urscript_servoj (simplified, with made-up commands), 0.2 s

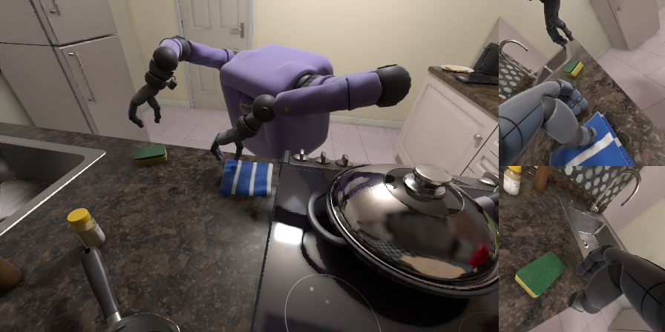R joints 122 1 -96 68 -105 84 -103, 641 19 88, -1 0 -100, 99 -17 -1, 35, tips 17 15 106, 26 66 106, 7 66 106. L joints -17 116 29 125 102 -34 8, 487 261 20, 4 -5 -100, -75 66 -6, 36, tips 17 -15 105, 26 -66 106, 7 -66 106. Torso joints 215. Camera 784 766 430, -48 -63 -61, -80 60 1
right: servoj([2.1363, 0.0230, -1.6717, 1.1841, -1.8356, 1.4661, -1.8036])
right: rq_move(146)
right: set_thumb([0.017, 0.015, 0.106])
right: set_index([0.026, 0.066, 0.106])
right: set_middle([0.007, 0.066, 0.106])
left: servoj([-0.2987, 2.0328, 0.5146, 2.1869, 1.7880, -0.5993, 0.1343])
left: rq_move(145)
left: set_thumb([0.017, -0.015, 0.105])
left: set_index([0.026, -0.066, 0.106])
left: set_middle([0.007, -0.066, 0.106])
set_torso([0.215])

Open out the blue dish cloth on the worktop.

right: servoj([2.1354, 0.0226, -1.6722, 1.1836, -1.8358, 1.4656, -1.8036])
right: rq_move(145)
right: set_index([0.026, 0.067, 0.107])
right: set_middle([0.007, 0.067, 0.107])
left: servoj([-0.3065, 2.0344, 0.5092, 2.1868, 1.7743, -0.5870, 0.1386])
